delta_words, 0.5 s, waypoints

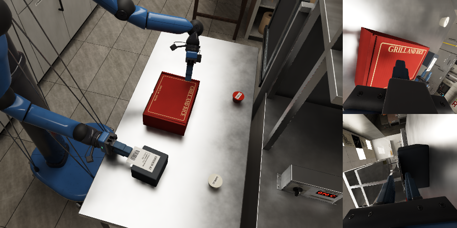R -112 988 524, 92 -1 -39, 1 100 0, 27. L 133 930 887, -7 77 -64, -8 -64 -76, 0. Base. Camera 1067, 5 81 59, 100 -6 0

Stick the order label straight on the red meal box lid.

R right 7 down 1 near 3 tipaway 0 L right 0 tipaway 0 B499500500
